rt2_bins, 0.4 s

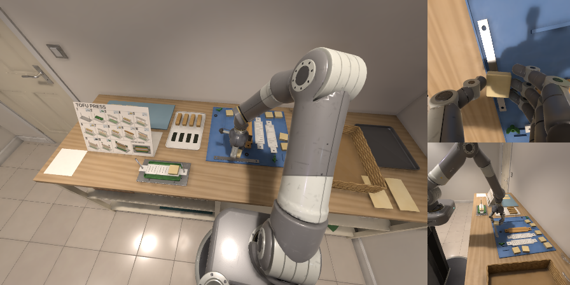R 525 133 81, -4 1 -100, 98 -17 -4, 46, tips 0 -36 176, 30 33 178, 0 33 178, -30 33 178. Base. Head 10 55. Camera 11 169 873, 57 10 -82, 17 -99 0

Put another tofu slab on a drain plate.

0 118 201 133 128 128 139 186 128 127 128 128 128 128 128 128 128 128 128 129 128 128 128 128 128
